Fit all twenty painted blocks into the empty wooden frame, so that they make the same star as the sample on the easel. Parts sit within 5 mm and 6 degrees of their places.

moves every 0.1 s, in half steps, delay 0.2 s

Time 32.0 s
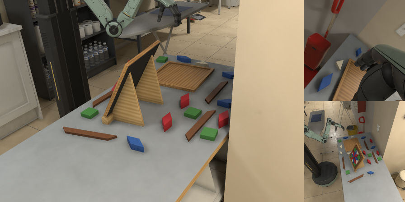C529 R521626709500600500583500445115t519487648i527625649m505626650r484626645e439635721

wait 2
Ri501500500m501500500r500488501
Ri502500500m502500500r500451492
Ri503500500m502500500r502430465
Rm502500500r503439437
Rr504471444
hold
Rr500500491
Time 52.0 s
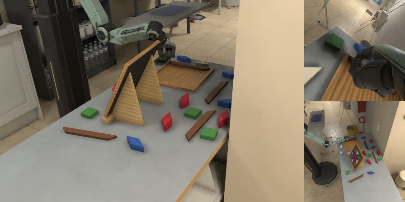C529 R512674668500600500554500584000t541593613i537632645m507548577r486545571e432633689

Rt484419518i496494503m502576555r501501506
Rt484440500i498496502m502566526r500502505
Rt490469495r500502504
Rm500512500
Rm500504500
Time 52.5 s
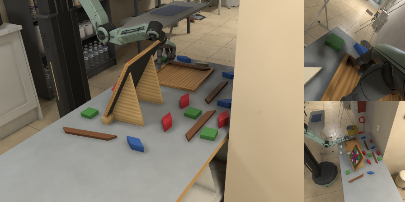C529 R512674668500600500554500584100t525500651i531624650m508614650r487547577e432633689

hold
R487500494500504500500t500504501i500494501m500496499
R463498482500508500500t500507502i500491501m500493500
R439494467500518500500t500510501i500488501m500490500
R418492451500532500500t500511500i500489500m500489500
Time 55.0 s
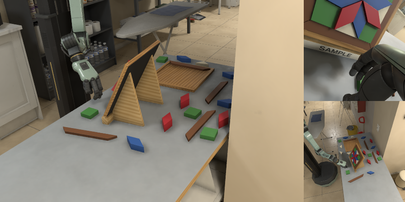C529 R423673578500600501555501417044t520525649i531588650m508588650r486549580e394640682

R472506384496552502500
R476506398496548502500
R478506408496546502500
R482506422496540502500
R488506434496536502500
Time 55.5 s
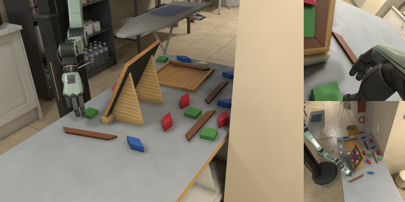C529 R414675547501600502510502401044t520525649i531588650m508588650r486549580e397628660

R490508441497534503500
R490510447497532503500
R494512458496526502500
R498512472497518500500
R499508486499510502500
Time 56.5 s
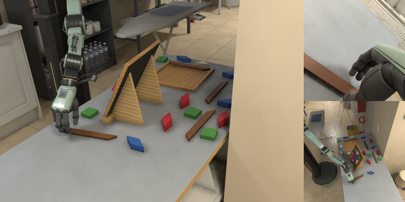C529 R409680525500600500467500406044t520525649i531588650m508588650r486549580e402606639

R500530500
R502526501
R502514501
hold
hold
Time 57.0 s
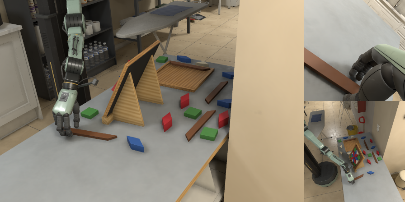C529 R409684525500600500467500406044t520525649i531588650m508588650r486549580e403604637

hold
Rt500503500i500498500m500498500
Rt500506500i500494500m500494500
R500502500
Rt500505500i500494500m500494500
Rt500505500i500494500m500494500
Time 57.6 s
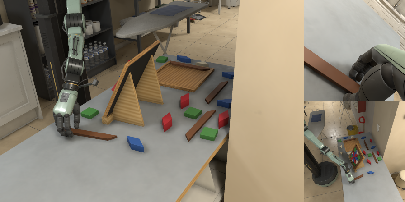C529 R409684525500600500467500406038t520527649i531584650m508584650r486549580e403604637

Rt500505500i500494500m500494500
Rt500506500i500494500m500494500
Rt500506500i500494500m500494500
Rt500504499i500498499m500499499
Rt500509497i499497498m500497498r500500498
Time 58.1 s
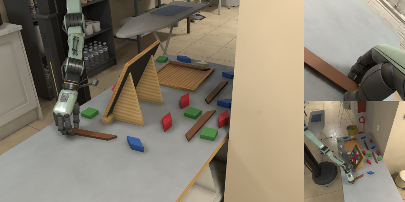C529 R409684525500600500467500406027t520530650i531576651m508576650r486549580e403603637

Rt501515496i499494498m500495497r500500496
Rt501518495i499492498m499493497
R498498499r500500496
R497476500r500500497
R495450506500502500500r500500497
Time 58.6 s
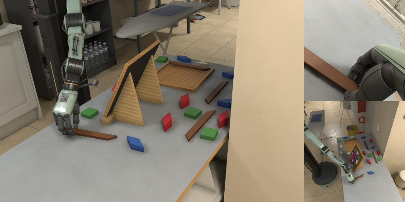C529 R409685525500600500467500406024t519532649i531576650m508576650r486549576e403604637

R489442517500506500500r500501497
R479444527500508500500
R476448532500508500500t502516496r500501497
R475452536501510498500
R468454547503512500500r500501497
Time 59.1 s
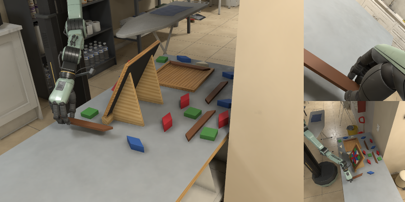C529 R406671529500600499463499407024t519533648i531576650m508576650r486550572e401612644

R464454558503514500500
R463456565503514500500
R462456575503512500500i499491497r500501499
R463458584504510501500
R472460592506506500500
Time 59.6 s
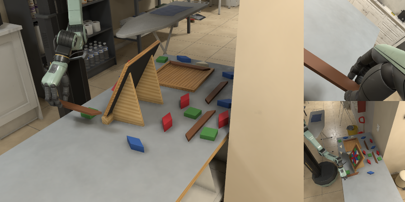C529 R397659545501600499452500412024t520533648i531576650m508576650r486551568e398623655

R481460597506500500500
R497464602506488500500
R517466609507474498500
R541472606507460498500
R566480598506448500500
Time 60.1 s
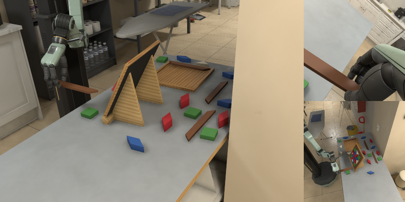C529 R393648571501600501455502411024t519532649i531575650m508576649r486551568e395634670

R585490591507442501500
R597498583508438499500
R604504575508438499500
R606508572507440498500
R609514569506444500500
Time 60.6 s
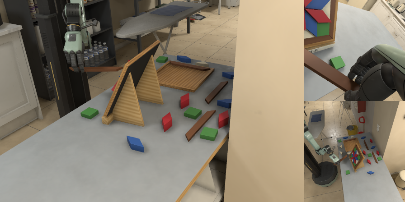C529 R414644597499600506504506400024t519532649i531575650m508576649r486551568e396641686

R610520568506448500500
R610526565506452500500
R610530562506458500500
R608534561506464500500
R610536559504468498500
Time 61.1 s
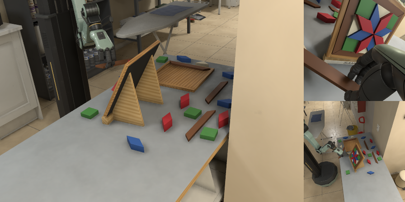C529 R443649616493599508551510415024t519532649i531575650m508576649r486551568e400644694

R610540559503472500500
R608542561503474500500
R607544562503474500500
R604546563503476500500
R599550563503476500500
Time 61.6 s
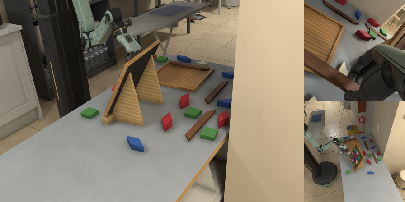C529 R473660632489599508572514432024t519532649i531575650m508576649r486551568e406644699

R592552562501476498500
R577552555501480498500
R554548541501486498500
R530536523501492496500
R513518509
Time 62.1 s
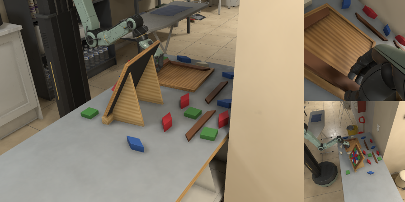C529 R496674647485599507584516449024t519532649i531575650m508576649r486551568e412643702

hold
R500500500500500500500
hold
hold
R500500497505500497500
R500502497510500495500
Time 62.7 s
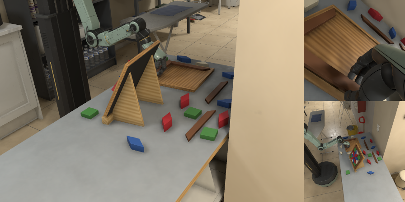C529 R499677649486599507586515451024t519532649i531575650m508576649r486551568e413644703

R500506497
R500510500
R499512502
R500512500
R503510500
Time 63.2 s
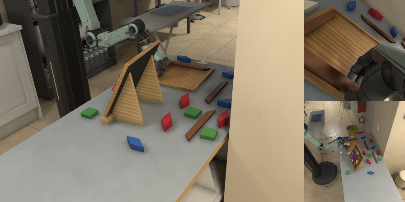C529 R499678649488599511586516452024t519532649i531575650m508576649r486551568e412644703

R503506500
R502504501
R500504500
R499504502
hold
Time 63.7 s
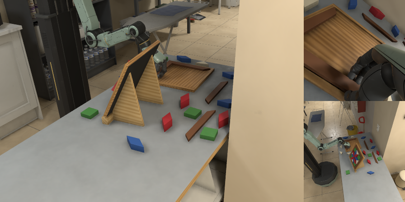C529 R499681649488599511586516452024t519532649i531575650m508576649r486551568e412644703

R499500502
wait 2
Rt501512497i498493498m500495498
Rt500504499i499498499m500498499
Rt500499500i500501500m500501500
hold
Rt500499500i501501500m500501500
Rm500501500
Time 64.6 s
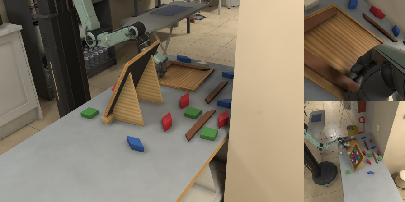C529 R499681649488599511586516452027t519531649i531577650m508577650r486551568e412644703

Rt500497500i500503500m500503500
Rt500494500i500508500m500507500r500499503
Rt500495500i499507500r500498507
Rt500499500r500497508
Rr500498508
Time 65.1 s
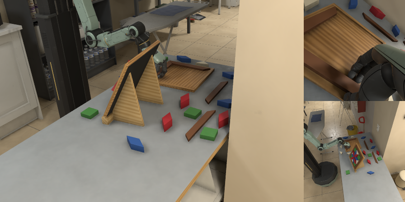C529 R499681649488599511586516452036t519527649i531582650m508582650r486551569e412644703

hold
Rr500500503
Rt500501500
Rr500500501
R500498500
R500480500
R503460505
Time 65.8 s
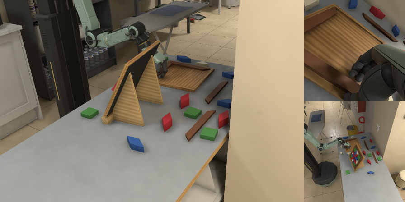C529 R499681649488599511586516452038t519527649i531585650m508584650r486548579e412644703

R522460527495500496500
R541470548491500489500
R550486561489500488500
R553500561489500488500
R542516549491500489500
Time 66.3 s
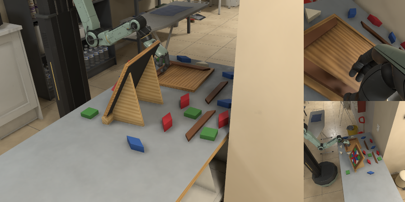C529 R504673655492599507587510451038t519528649i531585650m508584650r486548580e413644705

R528524532494500492500
R513516516
hold
hold
hold
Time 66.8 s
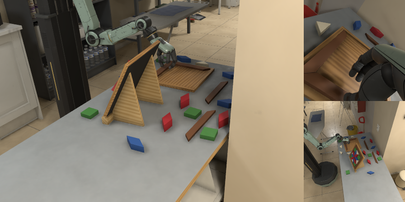C529 R514676666500600500587500451038t519528649i531585650m508584650r486548580e411645710

R500502500
R500506500
R500510500
R500512500
R498512499
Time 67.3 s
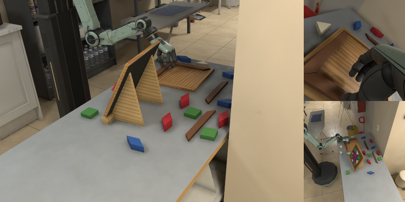C529 R514677666500600500587500451038t519528649i531585650m508584650r486548580e411645710

R498512499
R500502500
R500494500
R500490500
R500492500
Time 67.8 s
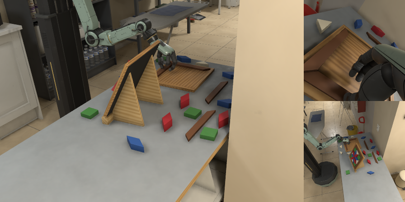C529 R514679666500600500587500451038t519528649i531585650m508584650r486548580e410645711

hold
hold
R504492514
R508484531
R514486551
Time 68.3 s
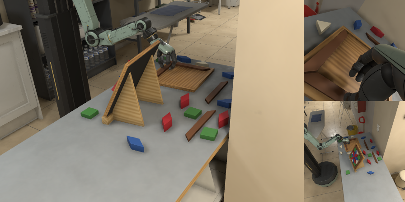C529 R514678665500600500587500451038t519528649i531585650m508584650r486548580e410645710

R520492572
R524498586
R524500592
R524500589
R523500580
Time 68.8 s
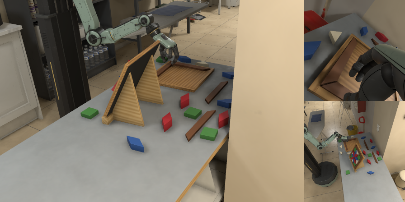C529 R519675681500600500587500450038t519528649i531585650m508584650r486548580e411645714

R516506558
R508512533
R502522513
R500526503
R498518496
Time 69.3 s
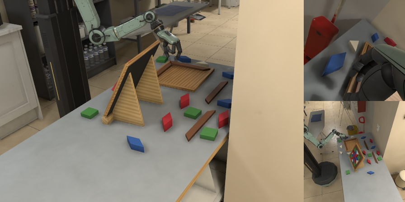C529 R524677700500600500587500450038t519528649i531585650m508584650r486548580e413645718

R497506492
R495500493
R497500495
R498500496
R498496499
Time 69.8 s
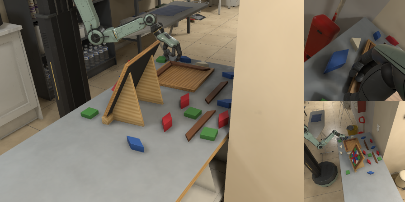C529 R523680699500600500587500451038t519528649i531585650m508584650r486548580e412645718

R500482503
R502468504
R502476501
R502492501
hold
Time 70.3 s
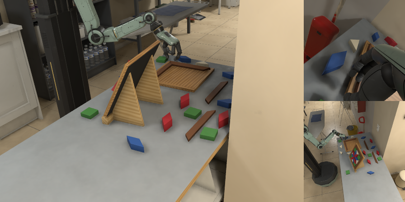C529 R523677699500600500587500451038t519528649i531585650m508584650r486548580e413645718

R500500500
R500502500
R500510500
R500520500
R502522501
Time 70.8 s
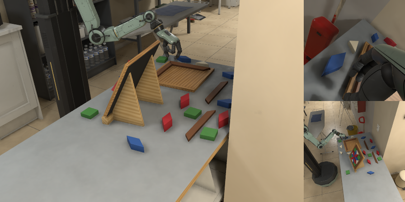C529 R523676699500600500587500451038t519528649i531585650m508584650r486548580e413645718

R500518500
R497510497
R497502495
R498498493
R500500494
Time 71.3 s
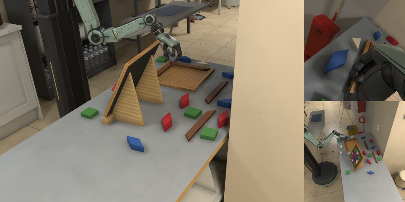C529 R523680699500600500587500451038t519528649i531585650m508584650r486548580e412645718

R500500497
R498498499
R500492500m501500500
R500486500
R498488493
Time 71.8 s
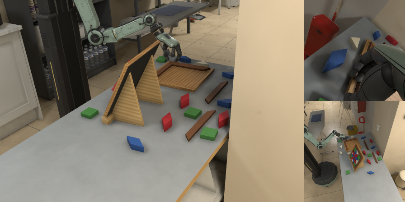C529 R523680698500600500587500451038t519528649i531585650m508585650r486548580e412645718

R496494486
R496502486
R498510493
R497512497
R498510499
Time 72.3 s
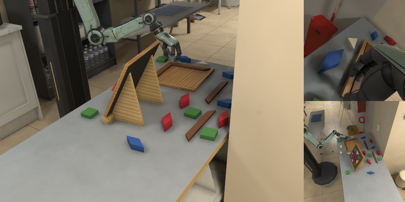C529 R522678696500600500587500451038t519528649i531585650m509584650r486548580e412645717

Rm499500500
R498502499m499501501
R498490499
R500480500
R500482500
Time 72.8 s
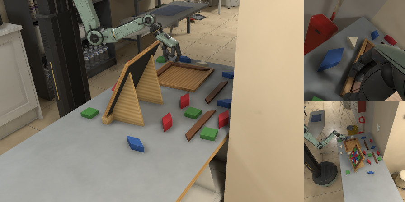C529 R522680696500600500587500451038t519528649i531585650m508584649r486548580e411645717

R500492500
hold
hold
R482494484500498500500t500498500i500502500m500502500
R462486468500496500500t500495500i500505500m500505500
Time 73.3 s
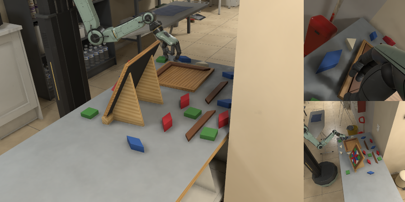C529 R522677696500600500587500451038t519528649i531585650m508585650r486548580e412645717

R441480452500492500500
R426480439500492500500
R418484430500490500500
R415486427499490502500
R413488426499490502500
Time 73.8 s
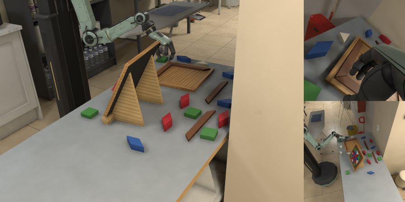C529 R510673686500600500589500455047t519523649i531590650m508590650r486548580e403647716

R413494429500490503500
R417498431500490503500
R419498431499492502500
R419504431499492502500
R422508434500492503500
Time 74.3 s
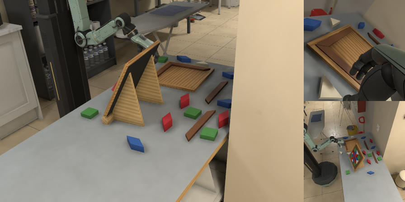C529 R486670666501600500593500465048t519523649i531590650m508590650r486548580e392647718

R435514444500492503500
R453518457499494502500
R473514477
R491506492
R498502499
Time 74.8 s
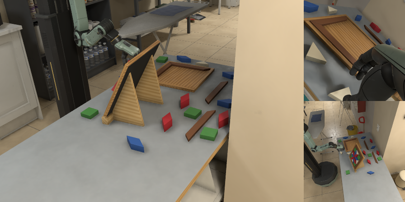C529 R467673650501600500596499472048t519523649i531590650m508590650r486548580e390647719

hold
hold
R500516500
R500536500
R502540501
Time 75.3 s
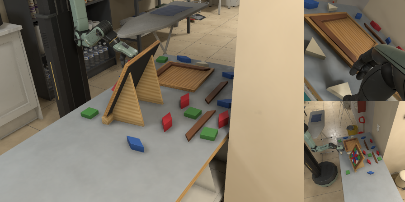C529 R465674649500600500596500472048t519523649i531590650m508590650r486548580e390647719

R502532501
R500522500500500500500
R500514500
hold
R500502500
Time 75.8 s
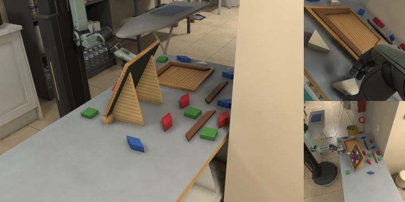C529 R466682649500600500596500472048t519523649i531590650m508590650r486548580e389647722

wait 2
Rt500502500i500499500m500499500
Rt500505500i500496500m500495500
Rt500506500i500495500
Ri500495500m500495500
Rt500504500i500495500m500494500
Rt500503500i500495500
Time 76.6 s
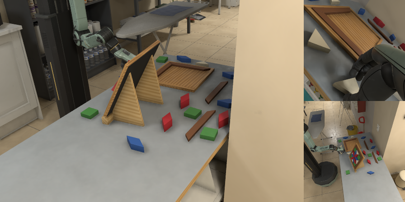C529 R466683649500600500596500472040t519527649i531587650m508586650r486548580e389647722

Rt500504500i500495500m500494500
Rt500504500i500495500m500494500
Rt500499500i500499500m500494500
Rt500503499i500499499m500499499
Rt501508498i500497499m500499498r500500498
